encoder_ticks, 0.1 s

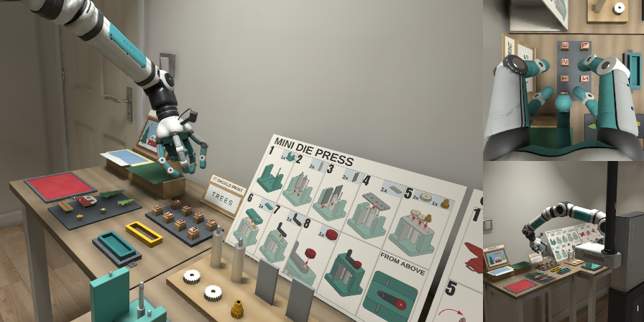R joints -6 71 52 -36 66 -102, 764 -56 135, 0 -54 -84, -59 68 -44, 48, tips 0 -49 146, 47 -15 147, 15 21 147, 12 -17 93, -26 -9 147. Torso joints 788. Base. Camera 249 -661 425, 74 60 -30, 65 -75 11
1975,2851,2644,1638,2799,886,48,0,-49,146,47,-15,147,15,21,147,12,-17,93,-26,-9,147,788,0,0,2048

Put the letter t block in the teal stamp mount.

1975,2886,2621,1631,2784,891,48,0,-49,146,47,-15,147,16,22,147,12,-17,93,-26,-8,147,788,0,0,2048
